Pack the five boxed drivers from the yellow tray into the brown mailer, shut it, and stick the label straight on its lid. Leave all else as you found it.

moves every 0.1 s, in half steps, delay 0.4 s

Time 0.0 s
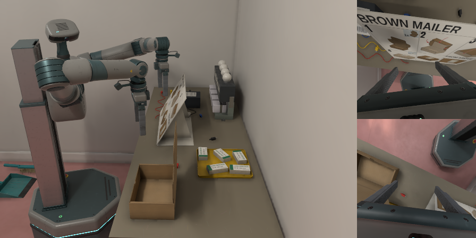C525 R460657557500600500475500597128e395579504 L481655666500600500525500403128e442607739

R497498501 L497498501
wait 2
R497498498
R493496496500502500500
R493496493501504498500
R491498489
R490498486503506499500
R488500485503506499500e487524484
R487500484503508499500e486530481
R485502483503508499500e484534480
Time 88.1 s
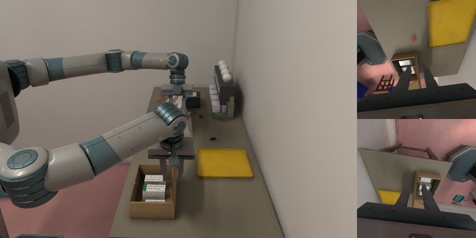C525 R497648452501593538400500504020e424598382 L501649540499593463600500496020e428596608

hold
R497502501501500498480 L496502499500500500480
hold
R498500499500500500500 L498500499500500500500
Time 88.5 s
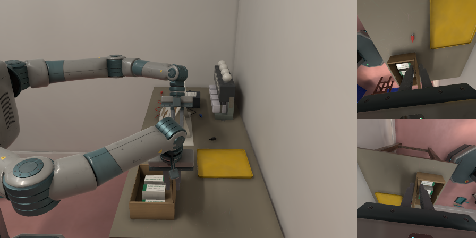C525 R497661455502593537400501504020e424603383 L501661536500593463600499496020e428602607

hold
R497500501500502500500 L497500501500498500500
R490500501500516500500 L491500499500484500500
R484500502500532500500 L485500497500468500500
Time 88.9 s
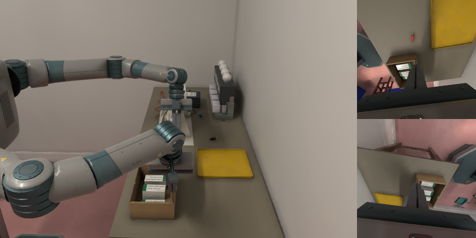C525 R497662455503593537400501504002e424603383 L500662536500593463600499496002e428602607

R478500504500544500500 L479500498498454499500
R477500506500550500500 L476500496498448499500
R477500506500552500500 L477500494500448500500
R477500509500554500500e485488476 L477500492499446502500
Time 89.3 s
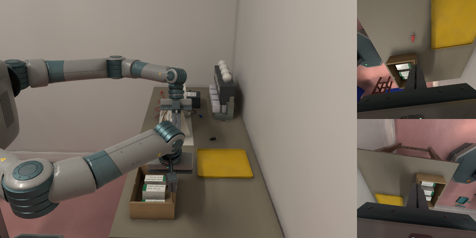C525 R497662455505593537401501511002e423603381 L500662536502593463600498503002e427602609

R479500510502554501500 L478500490499446502500e486494522
R479500510502552501500 L476500489499446502500e489492517
R479500513502552501500 L477500487499448502500e492488512
R481500514502554501500 L478500486499448502500
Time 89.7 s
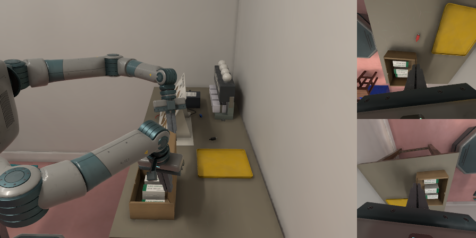C525 R493662456516592535407502538002e419603376 L496662535513592464595498530002e423601615

R483500515502554501500 L479500484499448502500
R484500516502554501500 L479498484499448502500
R486500517502552501500 L482498483499448502500
R486500517502554501500 L483498482499448502500
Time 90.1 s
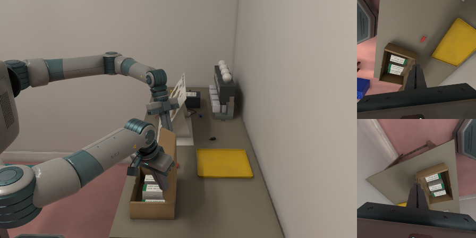C525 R490662458525592529422501563002e418600373 L493662534523592469582498557002e421600618

R488500518500554500500 L484500480499448502500
R489500519500554500500 L486500478499448502500
R489500519502554501500 L486500478499448502500
R491500521501552503500 L488498478499448502500
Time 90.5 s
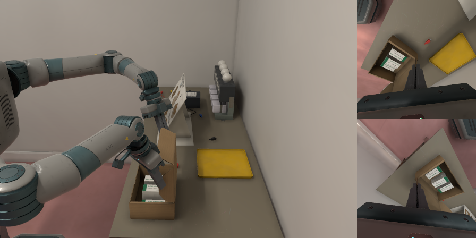C525 R488662461533592521443501582002e419600375 L491662531531592477562499578002e422599617

R494500520501552503500 L489498476499448502500
R496500521502554501500e531496554 L491500477499448502500e528494451
R496500521500554500500 L492500476499448502500
R497500519500552500500 L494500477499452502500
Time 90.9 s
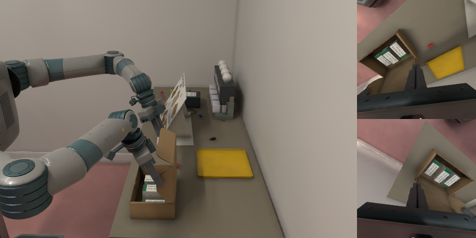C525 R486662464538592512470500595002e422600380 L489662528537592486537499593002e425598613

R498500513500538500500 L495500482499464502500
R499500504500518500518 L495498489499484502518
R499498494500494500500 L496498499500508500500
R497498486499472502500 L496498509500530500500
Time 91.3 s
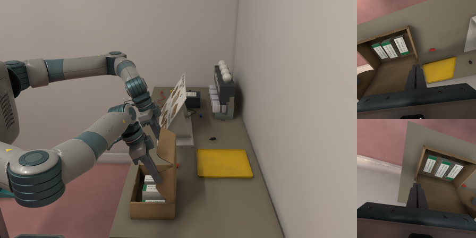C525 R485662467539592501498500600002e427599388 L488662525539592497509500600002e429597605

R495494482500458500500 L496494517500542500500
R493494478500452500520 L494494523500548500520
R489492476500450500500 L493492524500550500500
R487492472500450500500 L490492529500550500500
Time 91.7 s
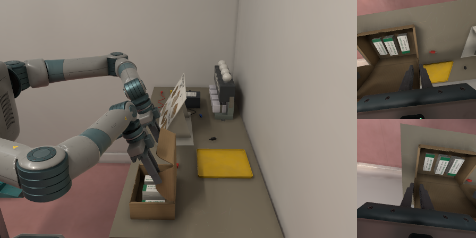C525 R486662467539592499501500600020e427599389 L488662524539592498507499600020e430597605

R487492469500450500500 L491492532500550500500
R484494466500450500510e467494449 L488494535500550500510
R484494463500450500500e463496447 L489492538500550500500
R487492458500450500500 L490492544500550500500
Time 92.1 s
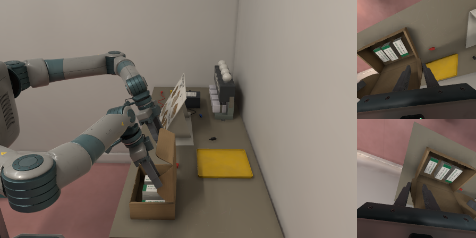C525 R485661464538592509475501597040e422599381 L487661528537592488533499595040e425598613

R489492455500450500500 L492492545500550500500
R492492454497450501510 L496492545502550501510
R499492458496450502500 L504492541503550502500
R509492465495452504500 L513494535505548503500
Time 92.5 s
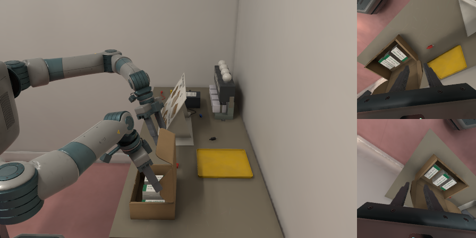C525 R482661458534592519449501586050e417598372 L486660534532592479557499582050e419598621

R520494470492452504500 L521496526508548506500
R527494474491452506500 L526496522511548505500e522492474
R528496480489452505500 L529496517511550505500e532490463
R528496483489452505500 L529496514509550504500
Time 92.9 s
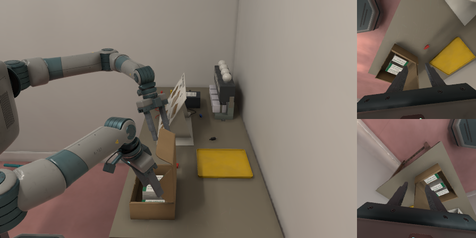C525 R482660451527593526428501569060e412598366 L486659541525593472577499564060e415598626

R526498491491450503500 L527496506509550501500
R526498498493450500500e529494539 L526496501508548498500
R524500504492450497500 L523498494507548497500
R523500506493452496500 L524500492508548496500
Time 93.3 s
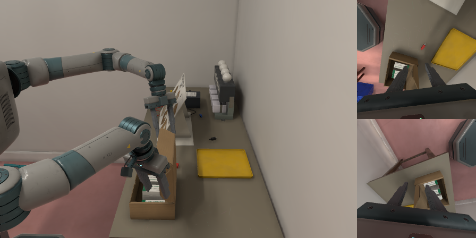C525 R487659448516595527412502548060e415598370 L491659544514595472591499541060e419597621

R523500508493452496500 L524500489508550496500
R524500507493452496500 L524500489508550496500
R523500508493450496500 L522500488505550496500
R522500507495452497500 L521500490505546496500
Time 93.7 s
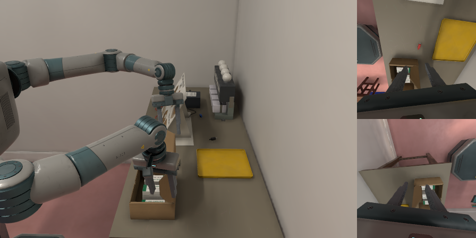C525 R491659448509596526403503522060e419597375 L495659544507596473599497515060e423597615

R516500506497466498500 L514500493504534498500
hold
R502498501498492499500
R498496499498498499500
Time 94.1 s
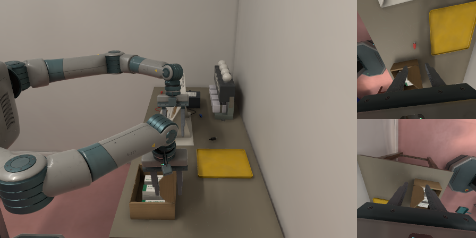C525 R495660449504597525400505495060e423598382 L499660542502597475599495488060e428597608

hold
hold
hold
R497500527499486494500 L489500476501512496500
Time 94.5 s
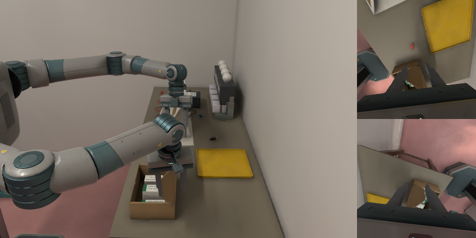C525 R496660449502597525401505487060e425598384 L500660541500597476598495479060e429597606

R492500552498472492500 L482500452501522491500
R483500573499468490500e521504538 L471500432499528490500
R477500578500474493500e519498537 L465500426499524490500
R478500579501484491500 L469500424499516490500
R482502577499490487500 L476502424499508487500
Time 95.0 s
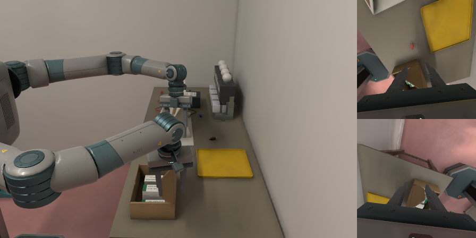C525 R496660452503597524402507481060e425598385 L499660539501597476596493475060e429597605

R482508555499496476500 L478508442500502478500
R476514532499500466500 L474514466499500466500
R469520513499500454500 L468520486498500456500
R464524507501500452496 L465524496496500452496
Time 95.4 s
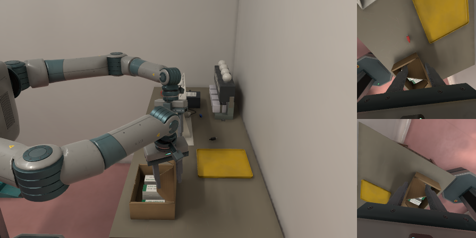C525 R493660464505597524405512470060e428597390 L495660527504597476593488465060e431597603

R459530504500500457500 L460530499496502456500e463524559
R455534503502500465492 L454536501497502464490e467528550
R447542501 L447542503e473528537
R442548497501498491500 L442548507498500492500e477530531
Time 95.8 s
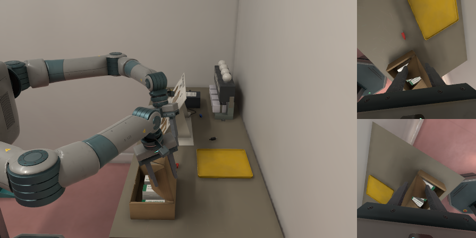C525 R490663468525594522410532469058e424599383 L491663523524594476588469464060e427599610

R443550491501498510500 L442550512498500511500e486522517
R446548488502500526500 L447550515499500526500
R455544489502500540500 L455546513501500539500
R462540489502500547500 L462542513502500547500
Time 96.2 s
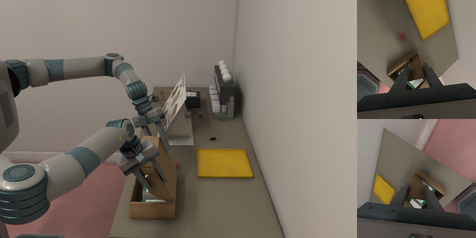C525 R481670468539589523416545469051e419603376 L483670524538589475582455464051e422603617

R469538492501500549500 L468538508502500552500
R474534495501500549500 L473534504503500550500
R481522499502500537500 L482522502502500537500
hold
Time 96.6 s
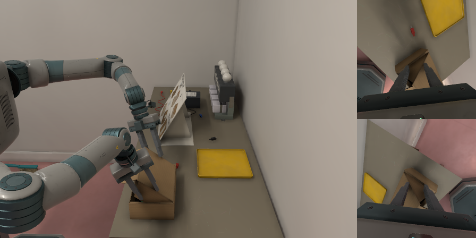C525 R475677467524594524410531469051e419606376 L477677526524594475588468464051e421605618

hold
hold
hold
L497500501
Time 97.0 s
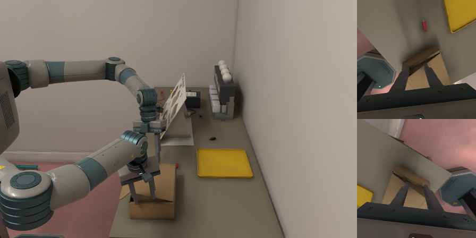C525 R472681466503597524405510469051e421608380 L474681526502597475593489464050e424606613

R500500500
hold
R507484497498500499510 L506484502500500500510
R519456496 L519454503
R531426494498502499540e511460512 L535428512500498500500
R539406492497504501540e517444521 L546416528503496499500
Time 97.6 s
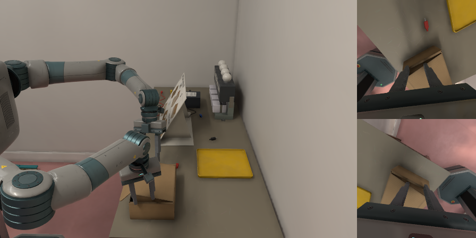C525 R472681466502597524405510469050e422608380 L473681526501597476593490464050e424606613

R532392488493512503520 L543420558506490502500
R513376487486520503500 L536426594511486502500e487454523
R494374501481528504500 L523436614512480496466
R478382529477532506500 L512444619510480485500
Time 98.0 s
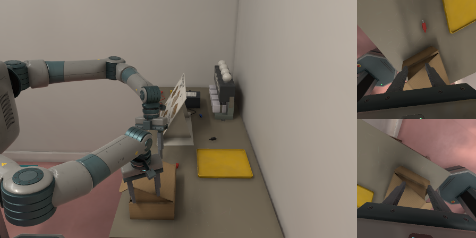C525 R475675465502597524405510470100e423603381 L477675528501597476593490465060e425602612

R469412564477532506500 L504452606509480472500
R466442598479530506500 L501456597506480463500
R465468621482526505500 L500456587503480456500
R464484633482524505500e543470641 L498456583502480453500
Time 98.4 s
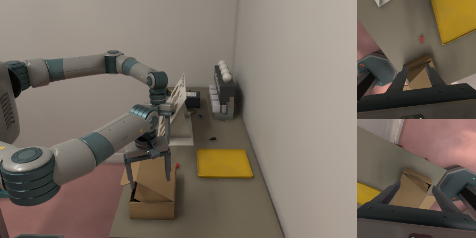C525 R478656464503599517402506480110e425589386 L483664541503598481595491471033e421595619

R469490614485520504500 L496454582502482451500
R479494575 L494454580502482451500e413502572
L494452580502482451500e412500567
L494450578503480452500
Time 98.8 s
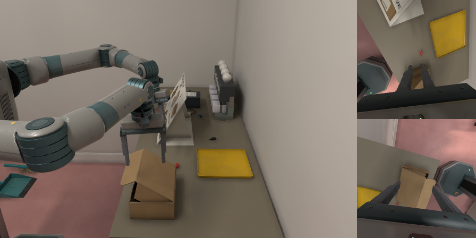C525 R473647479501600505400502495110e432582404 L483657557524596485594473481026e409593633

L494448578503480452500
L492450581502480451500
L492458569502484458500
L493472546
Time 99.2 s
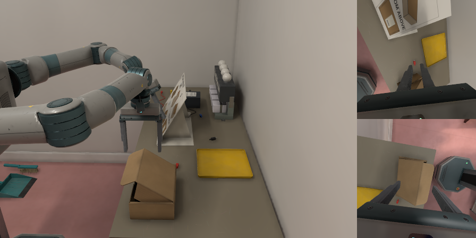C525 R470646491500600499400500503110e434580414 L483650570550586490585449490026e394593644

hold
hold
hold
hold
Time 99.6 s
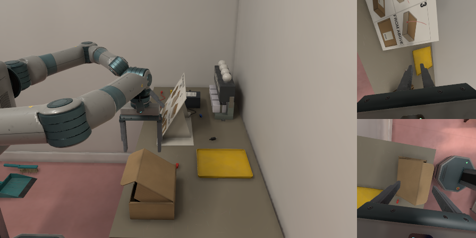C525 R470646492500600500400500503110e434580414 L482643582571571497571429498026e381596652

hold
R484524499
R472552498
R461576498
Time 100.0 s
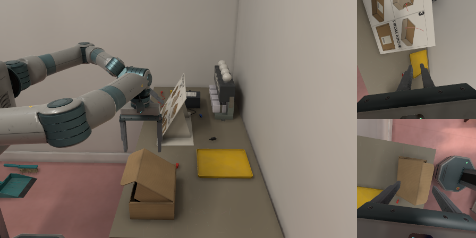C525 R470647491500600500400500503110e434580414 L482642584573568498568427498026e380596652

R458582498
R455584499e502548489
R458580498e501544488
R473560497e501530496
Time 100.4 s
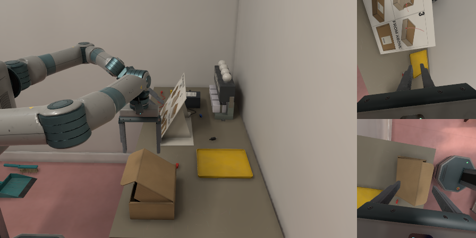C525 R468651492500600500400500503110e434584413 L482642584573568498568427498026e380596652

R492536497500502500486e502522504
R507518497
R513510499501500498484
R516508498
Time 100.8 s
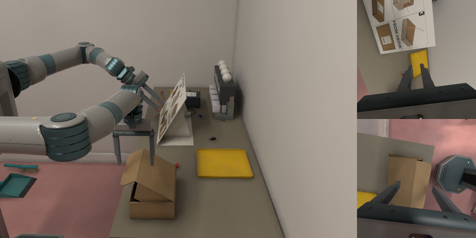C525 R461664491500600500400500503110e435590411 L482642584573568498568427498026e380596652

R516508498500500493485
R514508497499500483500
R508510498498500470496
R507510497499500461500
